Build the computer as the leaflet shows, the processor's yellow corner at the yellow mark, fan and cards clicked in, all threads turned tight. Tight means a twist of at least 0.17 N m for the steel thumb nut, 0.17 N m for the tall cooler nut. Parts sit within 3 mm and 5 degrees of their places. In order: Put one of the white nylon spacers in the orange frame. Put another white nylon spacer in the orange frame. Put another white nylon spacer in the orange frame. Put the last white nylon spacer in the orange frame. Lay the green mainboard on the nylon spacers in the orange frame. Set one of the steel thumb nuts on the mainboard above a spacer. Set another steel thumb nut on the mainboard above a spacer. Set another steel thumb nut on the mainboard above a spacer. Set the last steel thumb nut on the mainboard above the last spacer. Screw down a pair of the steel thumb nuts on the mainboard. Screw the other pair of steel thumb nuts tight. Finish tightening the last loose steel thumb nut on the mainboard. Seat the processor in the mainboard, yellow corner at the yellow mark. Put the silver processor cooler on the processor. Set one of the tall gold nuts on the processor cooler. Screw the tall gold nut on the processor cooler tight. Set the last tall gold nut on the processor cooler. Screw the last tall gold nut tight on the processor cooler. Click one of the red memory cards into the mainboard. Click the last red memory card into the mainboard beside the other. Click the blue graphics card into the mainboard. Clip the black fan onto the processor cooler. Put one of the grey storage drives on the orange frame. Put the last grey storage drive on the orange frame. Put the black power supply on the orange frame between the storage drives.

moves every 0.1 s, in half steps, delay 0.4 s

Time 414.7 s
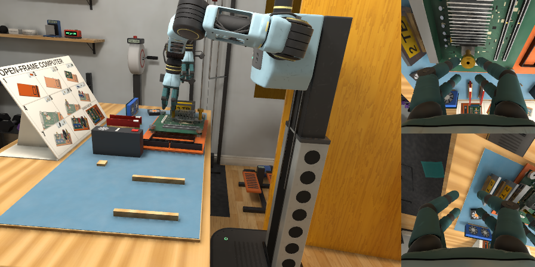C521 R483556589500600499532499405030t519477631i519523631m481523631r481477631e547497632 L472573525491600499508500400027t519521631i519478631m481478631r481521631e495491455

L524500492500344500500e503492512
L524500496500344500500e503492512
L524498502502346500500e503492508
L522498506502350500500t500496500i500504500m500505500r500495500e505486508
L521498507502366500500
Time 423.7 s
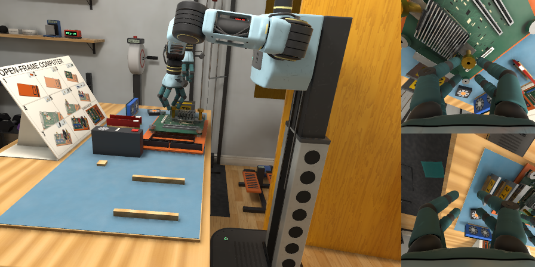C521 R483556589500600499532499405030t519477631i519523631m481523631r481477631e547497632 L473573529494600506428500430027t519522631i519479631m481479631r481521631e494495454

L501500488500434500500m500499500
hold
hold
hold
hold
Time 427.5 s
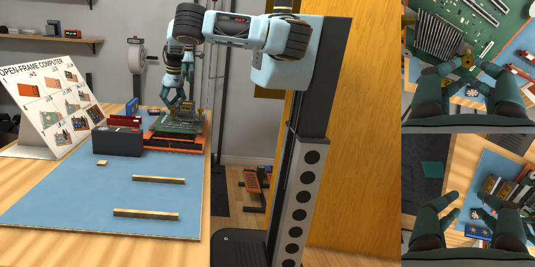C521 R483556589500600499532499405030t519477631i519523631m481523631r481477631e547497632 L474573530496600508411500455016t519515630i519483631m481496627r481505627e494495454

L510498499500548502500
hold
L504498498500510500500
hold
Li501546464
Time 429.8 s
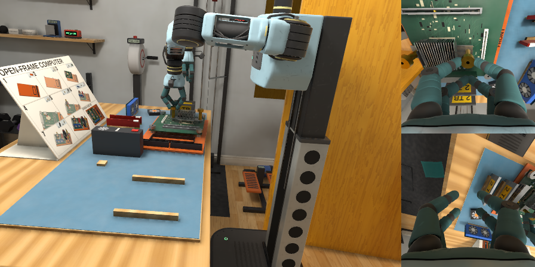C521 R483556589500600499532499405030t519477631i519523631m481523631r481477631e547497632 L477573530501600509401500512016t519516630i519483631m481496627r481505627e494497453

Li502546464
Li502546464
Lt500476488i502538476m500527480r500473481
Lt500491497i501515495m500510495r500490495
Lt500501500i500499500m500499500r500501500
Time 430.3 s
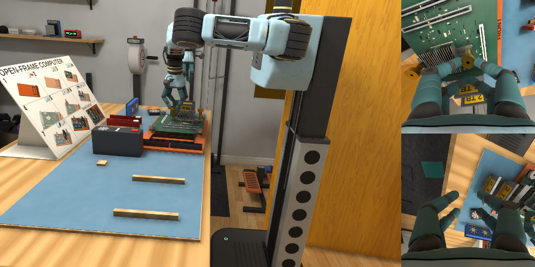C521 R483556589500600499532499405030t519477631i519523631m481523631r481477631e547497632 L477573530503600509405500532016t519516630i519483631m481496627r481505627e494498453

Lt499503500i500497500m500497500r500503500
Lt499504500i500495500m500496500r500505500
Lt499506500i500494500m500488502r500511502
L502498498t500507501m500486503r500512503
Lt500503501i500498500m500488503r500511503
L502494496i500498500m500492502r500507502
L503474486t500498500i500498500r500504501
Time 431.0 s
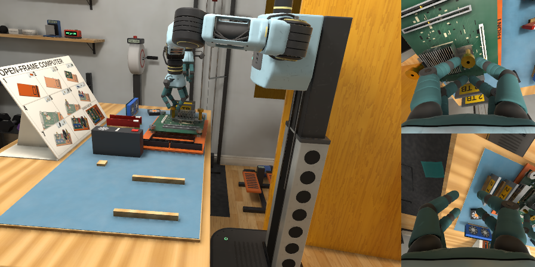C521 R483556589500600499532499405030t519477631i519523631m481523631r481477631e547497632 L478573530503600509405500533025t519520630i519479631m481492627r481510627e494498453

L502450470500498500500t500499500m500497501
L504436436498494500500r500502500
L503438404498490500500i500501500e508456413
L504452377496488500500i500501500m500499500
L505466363496486500500
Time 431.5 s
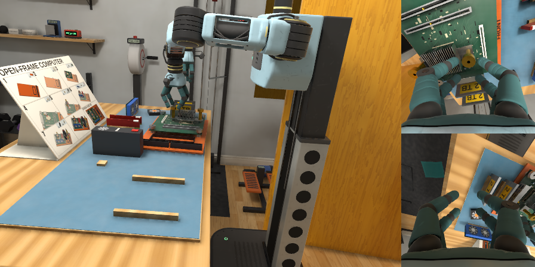C521 R483556589500600499532499405030t519477631i519523631m481523631r481477631e547497632 L478571529503600509405500533031t519524631i519476631m481478631r481522631e494498452

L504482357496486500500
L506492355496486500500e542490383
L506498355494486498500e550492386
L506500355494486498500e559496392
L504500355494486498500e567502395
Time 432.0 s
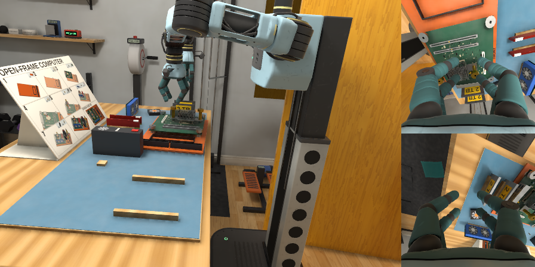C521 R483556589500600499532499405030t519477631i519523631m481523631r481477631e547497632 L478560508501600508403499526031t519524631i519477631m481477631r481524631e496490434

L504500355496486498500e575510399
L504500355496486498500e583514402
L506502353494486498500e586516414
L506502353494486500500
L504502355494486500500
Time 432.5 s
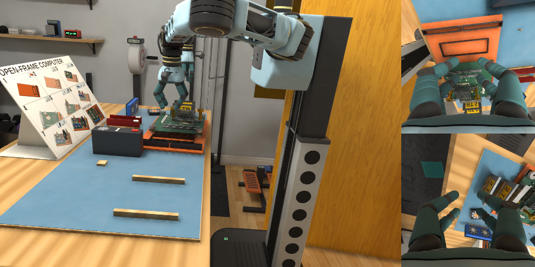C521 R483556589500600499532499405030t519477631i519523631m481523631r481477631e547497632 L478560478500600505401499516031t519524631i519477631m481476631r481524631e507489409

L504500357494486500500
L505502363494486498500
L504508385494488498500
L504516414496490498500
L504514448
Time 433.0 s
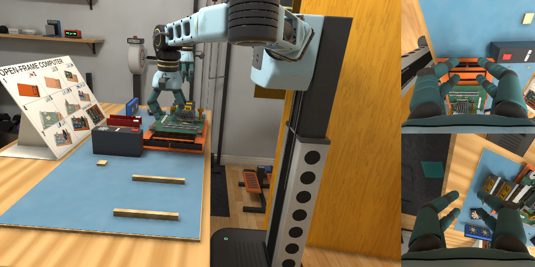C521 R483556589500600499532499405030t519477631i519523631m481523631r481477631e547497632 L479560448499600503400499506031t519524631i519477631m481476631r481524631e526492390

hold
hold
L502500498
hold
hold
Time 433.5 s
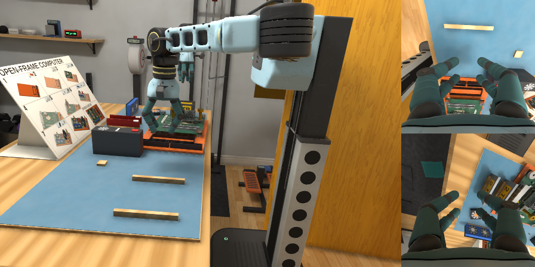C521 R483556589500600499532499405030t519477631i519523631m481523631r481477631e547497632 L479562429500600501400500499031t519524631i519477631m481476631r481524631e540497383

hold
hold
L500500502
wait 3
B500500501
B498504511
B494510529
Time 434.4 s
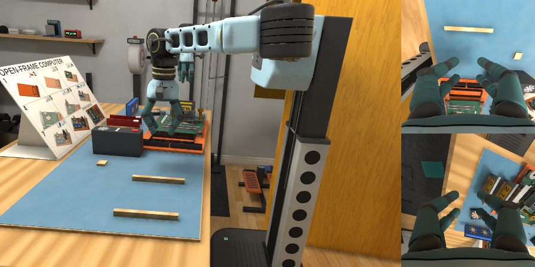C521 R483556589500600499532499405030t519477631i519523631m481523631r481477631e547497632 L479562429500600501400500498031t519524631i519477631m481476631r481524631e540498383

B491515545
B489518553
B489517551
B492513540
B496507522
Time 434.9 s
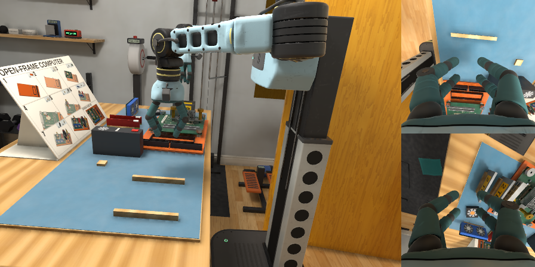C521 R480556582500600499537499407030t519477631i519523631m481523631r481477631e543497629 L485562421500600500400500493031t519524631i519477631m481476631r481524631e546498380

B498505513
B499507522
B498513540
B497517552
B497518552
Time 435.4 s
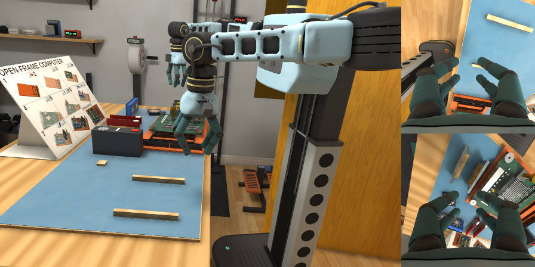C521 R476555558500600500550500413030t519477631i519523631m481523631r481477631e529497614 L503563400499600501402500479031t519524631i519477631m481476631r481524631e571498368

B498515544
B499509527
hold
hold
hold
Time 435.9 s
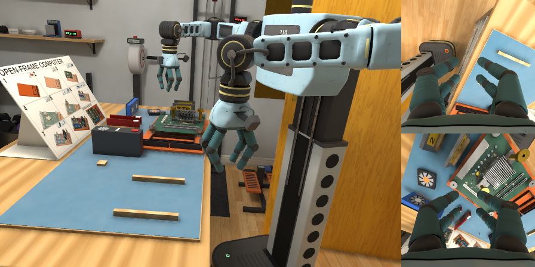C521 R470555532500600500563500422030t519477631i519523631m481523631r481477631e515497598 L522563381500600501407500464031t519524631i519477631m481476631r481524631e592498361

hold
hold
hold
hold
hold
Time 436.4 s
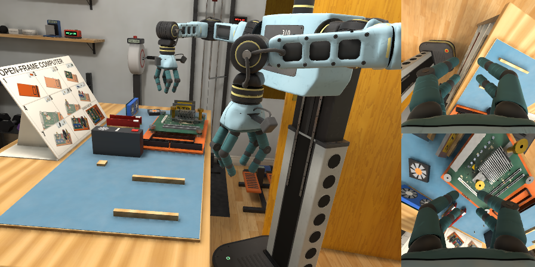C521 R468556529500600499565499424030t519477631i519523631m481523631r481477631e511497592 L525562379500600500408500461031t519524631i519477631m481476631r481524631e599497359

R474514500500514500500t500505500i500495500m500495500r500504500
R446528496500528500500r500505500
R415546494500544500500t500505500i500495500m500495500
R395558491500554500500t500504499i500494499m500495499r500505499
R383564492500560502500t500510496i500485494m500486495r500514495
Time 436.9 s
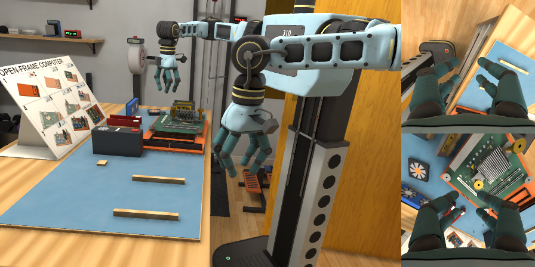C521 R468556529500600499565499424030t519477631i519523631m481523631r481477631e511497592 L525562378500600500408500461031t519524631i519477631m481476631r481524631e599498359

R379566492500562502500t499500500i500499500m500499500r500501500
R379566492500562504500t500497501i500503501
R383564492500560504500t500495502e439518406
R403560493500550504500i500504501
R427550495500538504500
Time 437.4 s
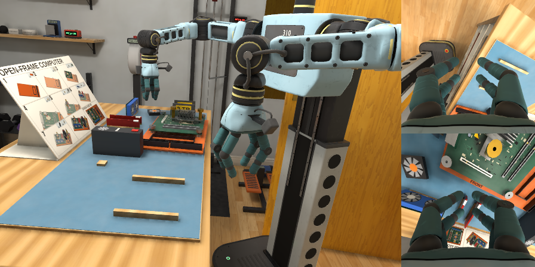C521 R452565527502600500540499409013t519485630i519514630m481515630r481485630e502497583 L525562378500600500408500461031t519524631i519477631m481476631r481524631e599498359

R458534497
hold
R496506502500504504500m500501500
hold
R502500502
